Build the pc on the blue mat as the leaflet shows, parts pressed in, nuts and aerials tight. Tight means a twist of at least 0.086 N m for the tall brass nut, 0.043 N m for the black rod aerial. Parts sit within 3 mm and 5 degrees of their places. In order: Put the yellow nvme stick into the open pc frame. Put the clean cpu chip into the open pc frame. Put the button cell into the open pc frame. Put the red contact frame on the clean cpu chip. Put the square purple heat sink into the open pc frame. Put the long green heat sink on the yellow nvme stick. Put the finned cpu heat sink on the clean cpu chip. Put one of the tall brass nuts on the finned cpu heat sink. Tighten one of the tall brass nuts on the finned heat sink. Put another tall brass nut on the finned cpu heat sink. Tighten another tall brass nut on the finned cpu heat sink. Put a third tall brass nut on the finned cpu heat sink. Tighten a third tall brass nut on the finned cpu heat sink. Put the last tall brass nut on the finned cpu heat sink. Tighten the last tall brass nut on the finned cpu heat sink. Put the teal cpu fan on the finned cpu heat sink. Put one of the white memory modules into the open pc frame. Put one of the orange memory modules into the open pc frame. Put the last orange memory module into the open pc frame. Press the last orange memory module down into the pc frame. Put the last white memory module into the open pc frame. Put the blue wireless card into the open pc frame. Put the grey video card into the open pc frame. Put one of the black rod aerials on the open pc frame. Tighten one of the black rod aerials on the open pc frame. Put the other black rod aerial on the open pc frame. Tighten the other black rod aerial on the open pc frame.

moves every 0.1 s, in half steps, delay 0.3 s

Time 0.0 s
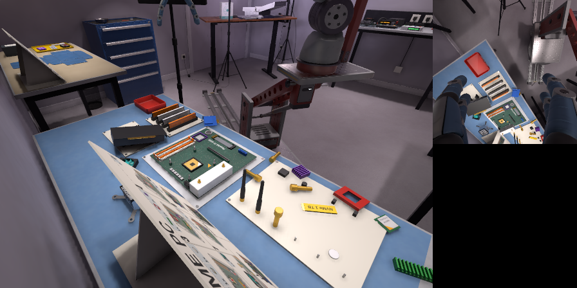C536 R463526492500600501598499522126t518426647i518574647m482574647r482426647e551432486

hold
R510506483500488500500t500504500i500496500m500496500r500504500
R527518458500468500500t500507500i500493500m500493500r500507500
R541530432500450500500t500510500i500491500m500491500r500510500
R553538415500436500500t500510500i500490500m500490500r500510500
R560540403500428500500t500508500i500490500m500490500r500510500
R562542399500424500500t500506500i500489500m500489500r500510500
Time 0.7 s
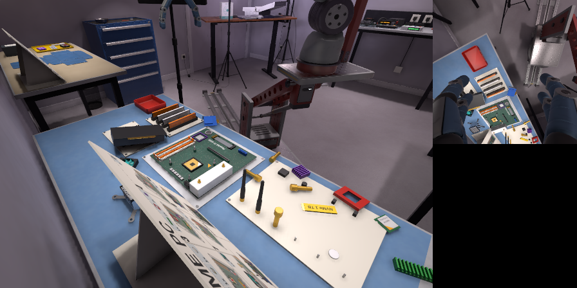C536 R466529486500600501593499537120t518432647i518568647m482568647r482432647e552431484

R563544398498422499500t500505500i500489500m500489500r500511500
R565544399498420499500t500506500i500489500m500489500r500511500
R563544398498420499500t500507500i500489500m500489500r500511500
R563542398498420499500t500508500i500489500m500489500r500511500
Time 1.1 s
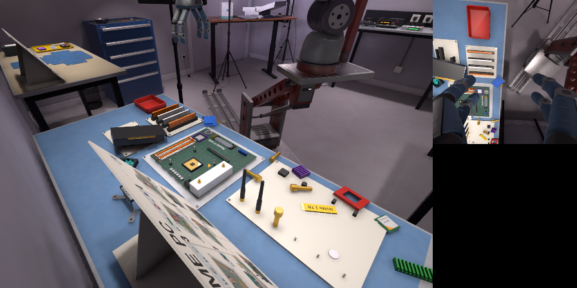C536 R479538465500600501560499580096t518442647i518555647m482555647r482445647e558428477

R563544398498418499500t500508500i500489500m500489500r500511500
R565544399499418502500t500508500i500489500m500489500r500511500
R563544398499418502500t500508500i500489500m500489500r500511500
R563544398498418499500t500508500i500488500m500488500r500512500
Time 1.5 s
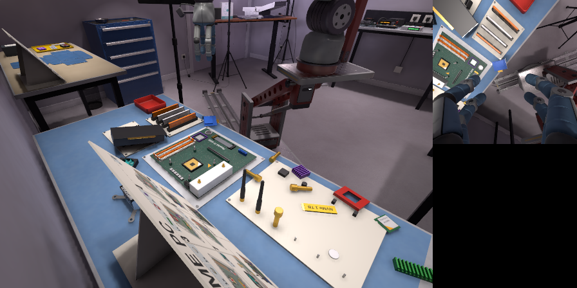C536 R492547443500600501504499600074t518451647i518542647m482542647r482458647e562427468

R563544398499416497500t500509500i500494500m500494500r500506500
R563544398498416499500t500510500i500494500m500494500r500506500
R563544398498418499500t500511500i500496500m500496500r500504500
R562544399498418499500t500504499i500498499m500498499r500502499
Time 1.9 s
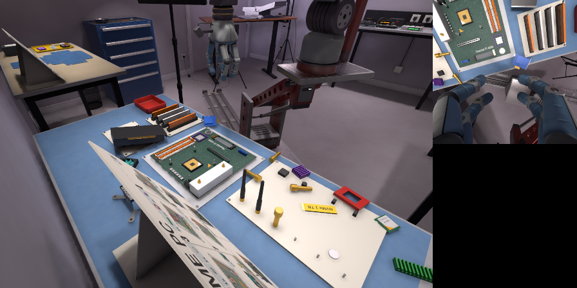C536 R506557421500600501446499584051t518462647i518529647m482529647r482471647e563428457

R565544399498418499500t500514496i500479493m500479493r500521493
R563544398497418501500t500503500i500499500m500499500r500501500
R563546398498418499500t500503499i500496499m500496499r500504499
R562544399498420499500t500498502i500509503m500509503r500491503
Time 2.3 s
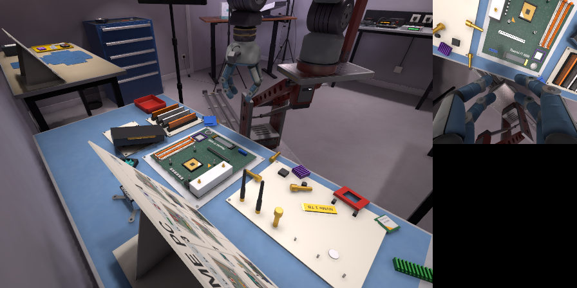C536 R519566399500600501407500536036t518472646i518524646m482524646r482476646e564433443

R564544400498422499500
R565544399498422499500m500505501
R563546398498422499500
R563544398498424499500i500501500r500499500
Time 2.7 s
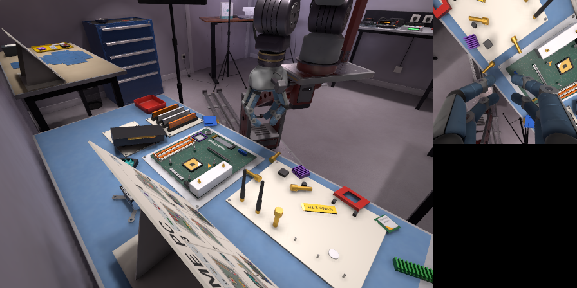C536 R533576377500600501403500477027t518477646i518520646m482520646r482480646e567440428

R562544399497424501500
R563544398497424501500
R560544403500430500500
R555542412500436500500
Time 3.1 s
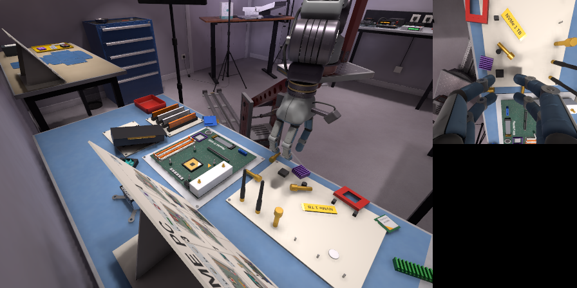C536 R546585355500600501431501427031t518476647i518523647m482523646r482477647e572450412

R543540432498450499500
R528540456498466499500
R513532477498482499500
hold
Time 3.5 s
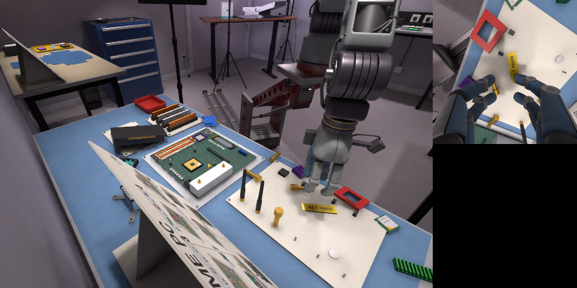C536 R558595335500600501475501403031t518476647i518523647m482523646r482477647e579464398

R500502500
hold
hold
hold
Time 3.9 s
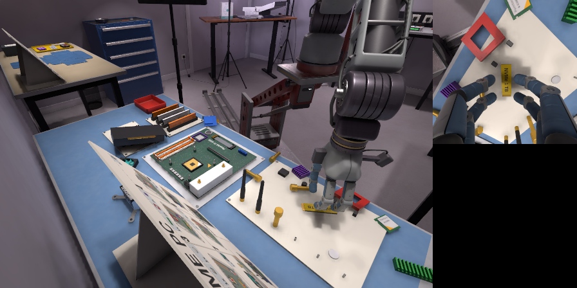C536 R561600331500600500486500401031t518476647i518523647m482523646r482477647e580470393

hold
R497514498499500502500
R496526495
R498530496
R498522499
R498514499
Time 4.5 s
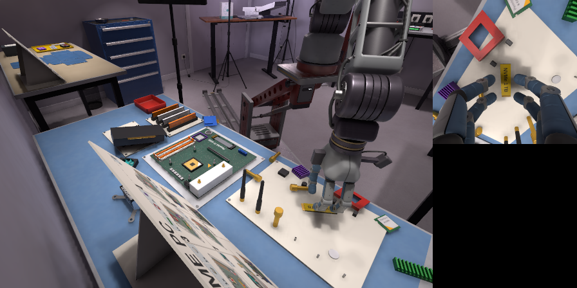C536 R560602330500600500486500401031t518476647i518523647m482523646r482477647e580471393

R500504500
hold
hold
hold
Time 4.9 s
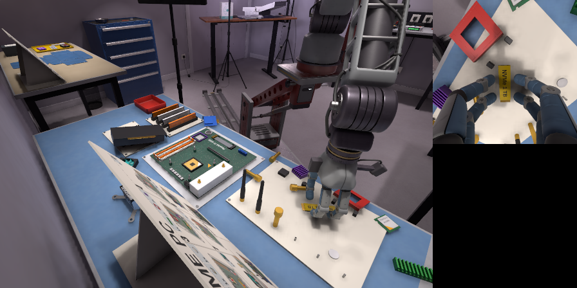C536 R560606330500600500486500401031t518476647i518523647m482523646r482477647e580474391

R500504500
R500510500
R500512500
hold
R500500500
hold
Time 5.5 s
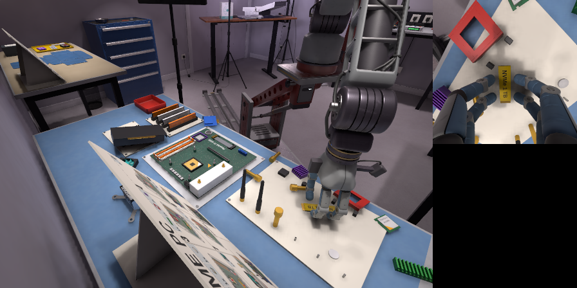C536 R560607330500600500486500401031t518476647i518523647m482523646r482477647e579475391

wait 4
Rt500503500i500497500m500498500r500503500
Rt500506500i500495500m500495500r500505500
R500502500i500495500r500505500
R500504500t500506500i500495500m500495500r500505500
Rt500506500i500495500m500495500r500505500
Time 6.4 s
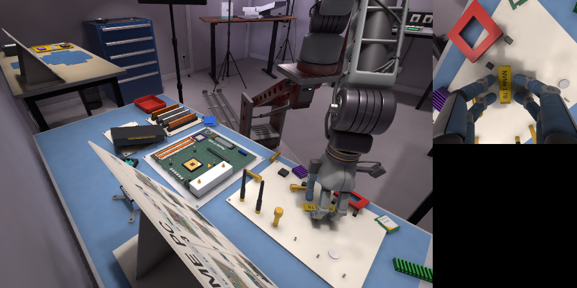C536 R560607330500600500486500401030t518477647i518523647m482523646r482477647e579475391

Rt500506500i500495500m500495500r500505500
Rt500506500i500494500m500495500r500505500
Rt500500499i500499500m500495500r500505500
R500502500t500503499i500497499m500498499r500502499
